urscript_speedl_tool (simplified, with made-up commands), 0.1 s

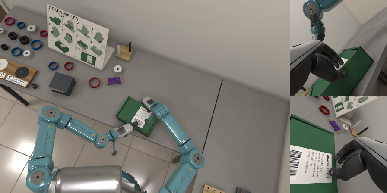R 79 1288 431, 0 100 0, -48 0 88, 26, tips 16 27 124, 21 67 125, 4 68 126. L 6 1298 305, 44 85 30, -71 53 -46, 19, tips 15 -31 125, 21 -63 125, 3 -67 127. Base. Camera 1381, 5 93 36, 100 -5 0

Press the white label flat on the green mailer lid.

right: speedl(in_tool([-0.030, -0.022, -0.007, 0.00, 0.00, -0.09]), a=5)
right: rq_move(186)
right: set_thumb([0.000, 0.000, 0.000])
right: set_index([0.009, 0.002, 0.008])
right: set_middle([0.000, 0.000, 0.000])
left: speedl(in_tool([0.023, 0.075, -0.022, -0.14, -0.03, -0.08]), a=5)
left: rq_move(208)
left: set_thumb([0.000, 0.000, 0.000])
left: set_index([0.000, 0.000, 0.000])
left: set_middle([0.000, 0.000, 0.000])
set_base([0.000, 0.000, 0.00])
